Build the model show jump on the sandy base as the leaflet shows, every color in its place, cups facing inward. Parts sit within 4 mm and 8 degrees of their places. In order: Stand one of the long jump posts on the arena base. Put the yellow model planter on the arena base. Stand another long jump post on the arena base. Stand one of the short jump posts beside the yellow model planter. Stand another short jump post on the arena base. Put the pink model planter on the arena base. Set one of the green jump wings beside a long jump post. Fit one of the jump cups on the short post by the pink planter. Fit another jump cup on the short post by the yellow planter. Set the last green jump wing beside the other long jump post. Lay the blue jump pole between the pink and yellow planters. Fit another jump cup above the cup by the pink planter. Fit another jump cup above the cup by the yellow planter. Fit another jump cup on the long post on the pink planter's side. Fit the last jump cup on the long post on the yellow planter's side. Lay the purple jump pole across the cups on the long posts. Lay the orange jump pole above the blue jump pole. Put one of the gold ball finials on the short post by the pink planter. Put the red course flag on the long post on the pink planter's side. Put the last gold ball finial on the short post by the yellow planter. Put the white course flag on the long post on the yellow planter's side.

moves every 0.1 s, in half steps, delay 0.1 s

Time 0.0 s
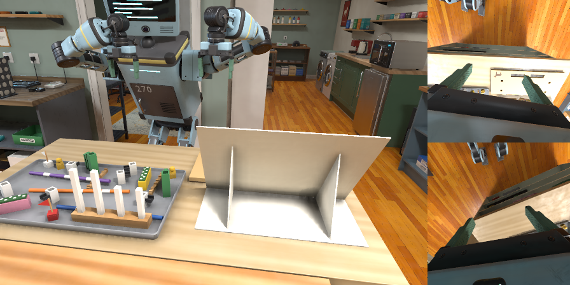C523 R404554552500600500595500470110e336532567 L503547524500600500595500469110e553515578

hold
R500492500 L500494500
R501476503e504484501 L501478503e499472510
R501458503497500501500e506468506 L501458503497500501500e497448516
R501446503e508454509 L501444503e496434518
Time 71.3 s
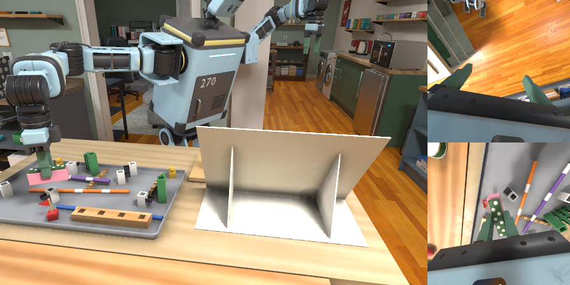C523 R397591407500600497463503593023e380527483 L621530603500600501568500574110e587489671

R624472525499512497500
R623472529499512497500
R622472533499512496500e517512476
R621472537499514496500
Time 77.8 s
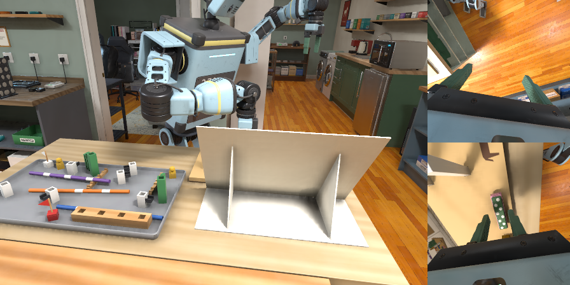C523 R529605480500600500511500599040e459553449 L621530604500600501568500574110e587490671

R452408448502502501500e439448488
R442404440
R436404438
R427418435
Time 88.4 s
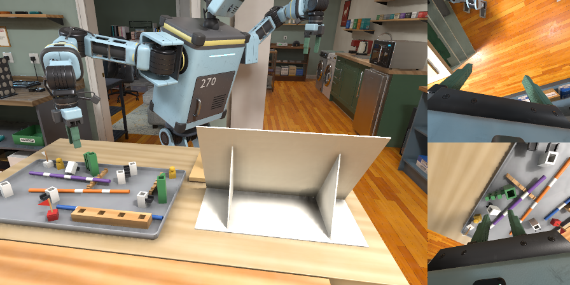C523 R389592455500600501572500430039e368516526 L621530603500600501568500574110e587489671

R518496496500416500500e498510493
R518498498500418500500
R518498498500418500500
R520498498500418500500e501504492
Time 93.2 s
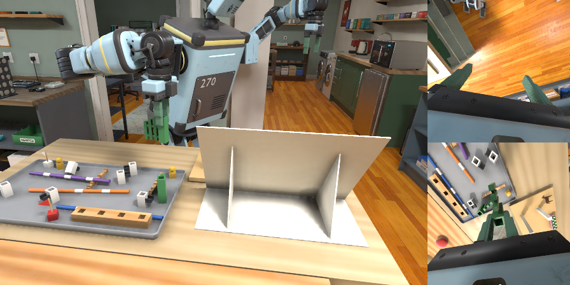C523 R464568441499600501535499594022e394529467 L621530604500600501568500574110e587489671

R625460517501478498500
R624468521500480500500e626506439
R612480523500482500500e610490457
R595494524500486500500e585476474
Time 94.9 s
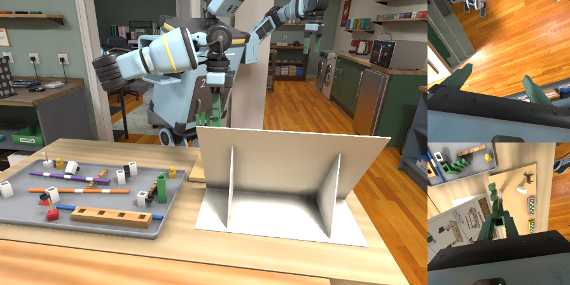C523 R503564449499600500513500599022e430531448 L621530604500600501568500574110e587489671

R489516509
R496516505
R499518502
R500518500
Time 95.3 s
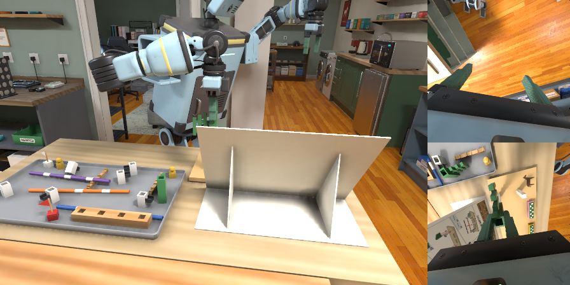C523 R501567451499600500512500599022e427532449 L621530604500600501568500574110e587489671

R500512500
hold
hold
R500516500
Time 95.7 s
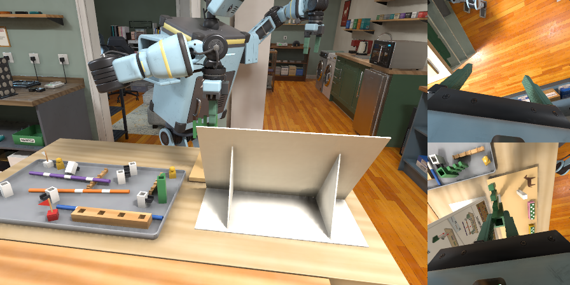C523 R501569451499600500512500599022e426533449 L621530604500600501568500574110e587489671

R500536500
R498554499
R498562499
R500568500
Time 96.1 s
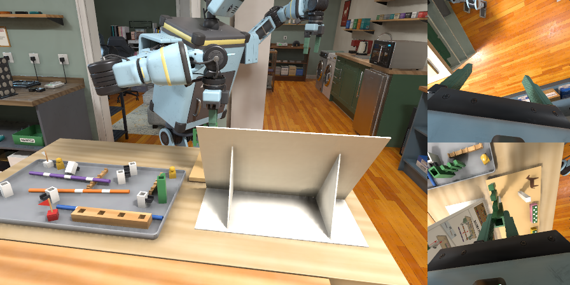C523 R501576451499600500512500599022e425535449 L621530604500600501568500574110e587489671

R500570500
R500570500
R501566498498500499500e497512501
R500556500
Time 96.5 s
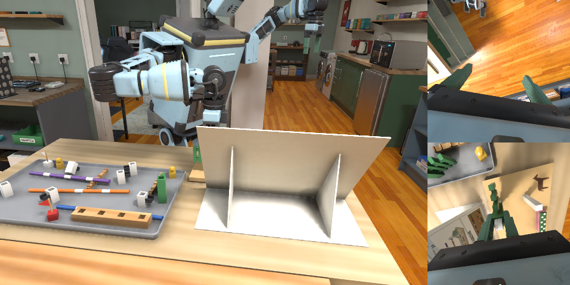C523 R501593451499600500512500599022e424540450 L621530604500600501568500574110e587489671

R500544500
R500526500
R498514499
hold
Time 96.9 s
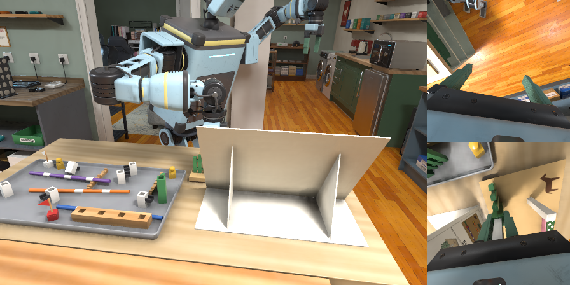C523 R501601451499600500512500599022e424542450 L621530604500600500568500574110e587490671

hold
R501504498500500500517
hold
hold
hold
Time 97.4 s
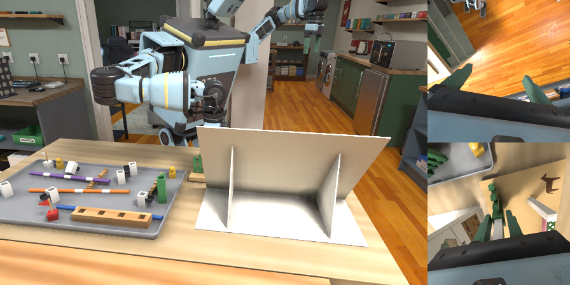C523 R501601451499600500512500599039e424542450 L621530604500600501568500574110e587490671

R499498502
hold
hold
hold
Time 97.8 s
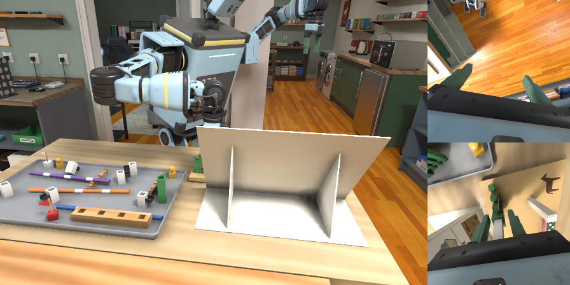C523 R501601451499600500512500599039e424542450 L621530604500600501568500574110e587490671

R500482500
R500458500
R498426499
R494404498
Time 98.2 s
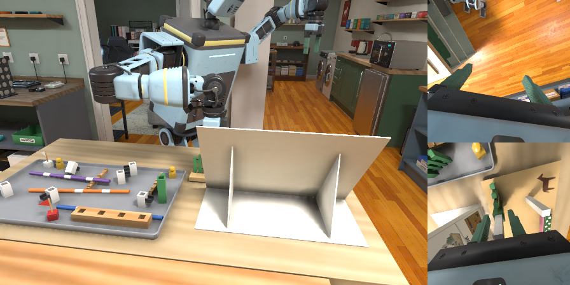C523 R501595451499600500512500599039e424541450 L621530603500600501568500574110e587490671

R482404492496496501500
R460424482490490503500
R428456469485484506500
R402486460481476506500
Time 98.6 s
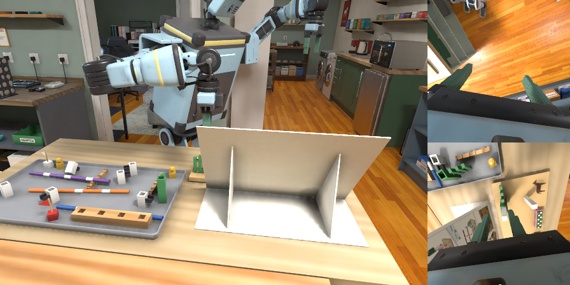C523 R495577448499600494507506600039e421535451 L621530604500600501568500574110e587490671

R385510459478468507500
R381522464480464510500
R383526471481460513500
R388526477480458514500e405482586
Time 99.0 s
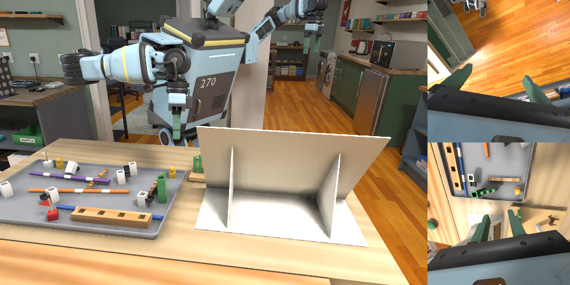C523 R470579440496598479483520596039e399532462 L621530604500600500568500574110e587490671

R389526486480456516500e415478596
R389526492481454519500e423474603
R387526502483452524500e431468610
R390522507483454524500e443464614
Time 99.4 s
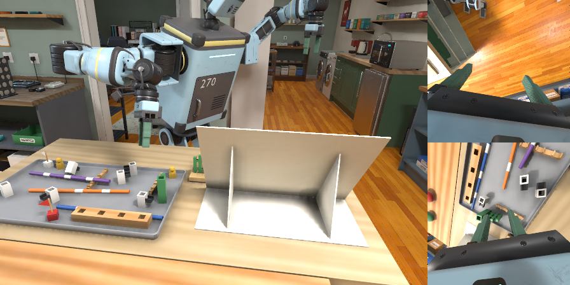C523 R447585437494593464450529582039e381527483 L621530603500600500568500574110e587490671

R391528516485454525500e454462617
R394526521485454526500e465460621
R394526527484458528500e476460621
R398524533485460526500e488464616
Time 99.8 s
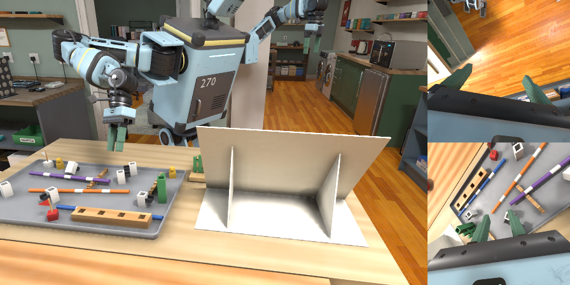C523 R426590440493588452424526559039e370519508 L621530604500600500568500574110e587489671

R416518535488468523500e495472597
R439516532490478518500
R447514526490482516500e507474553
R447512524491484514500e521432518
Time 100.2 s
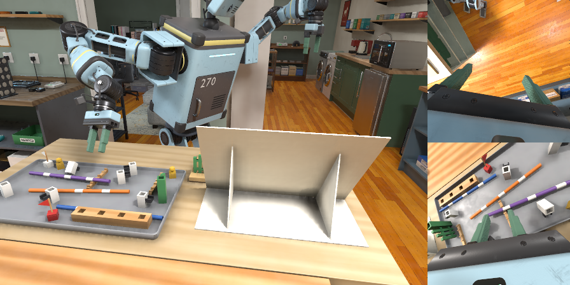C523 R407595447491580441408516535039e368513529 L621530604500600500568500574110e587489671

R451510528491486514500e533406484
R454512531491488514500e535414472
R454512529492488512500e527442475
R454512529492486512500e518464485
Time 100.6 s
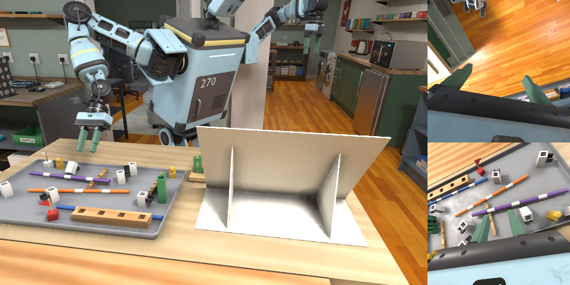C523 R396597453490575435404508525039e374497529 L621530603500600501568500574110e587489671

R448516535489488513500e508484494
R444522542487488513500e501500504
R451526538488490511500e492514504
R470532526493492508500e488522485
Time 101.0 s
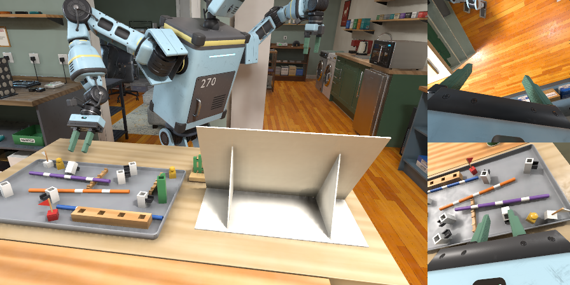C523 R386601460489570429401502517039e376492527 L621530603500600501568500574110e587490671

R488532511e489522469
R497522501e496512469
Re501504477
R500502500
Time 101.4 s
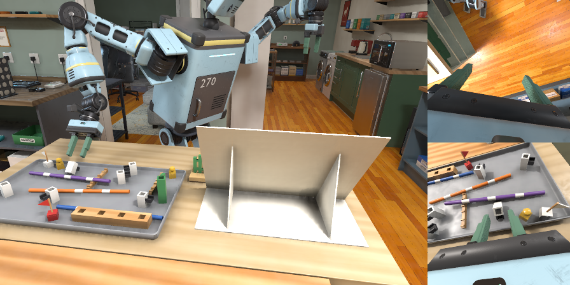C523 R382607463489567426401499514039e374496523 L621530603500600501568500574110e587489671

hold
hold
R502500501498500499500
hold
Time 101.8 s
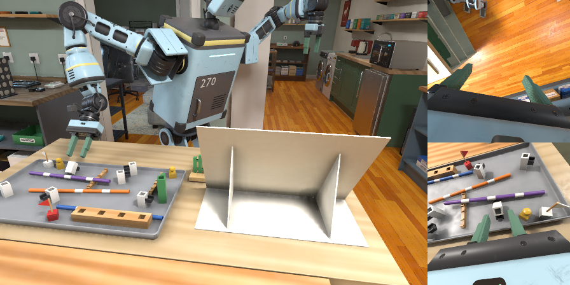C523 R382607463489567426401499514039e374496522 L621530604500600501568500574110e587489671

R500500500
hold
hold
R500506487503502499500e505498468
R499514477505504497500e510500440
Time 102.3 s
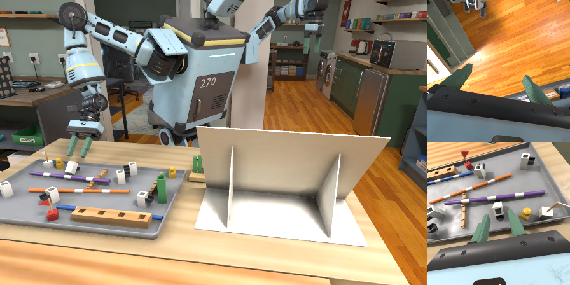C523 R382607463489566426401499514039e374497522 L621530604500600501568500574110e587489671

R497522472e510506434
R496522473e507514441
R497520478e502516456
R496516482e500516475
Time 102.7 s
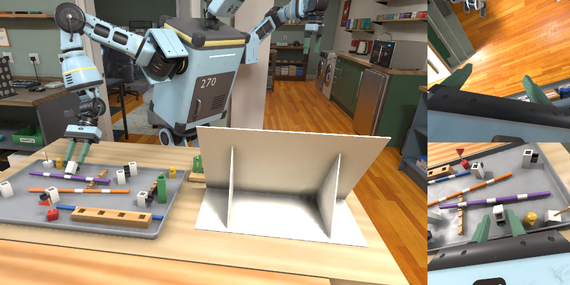C523 R382611458489568428401500515039e376498510 L621530603500600501568500574110e587490671

R498512487e498512487
R500506494e500508494
R501502498
hold
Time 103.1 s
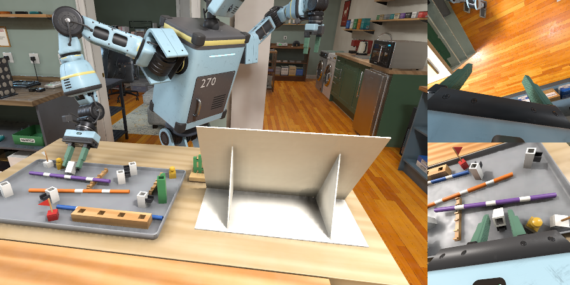C523 R381613455489568428401500515039e376500506 L621530604500600501568500574110e587489671

R500500500501500498461
hold
hold
hold
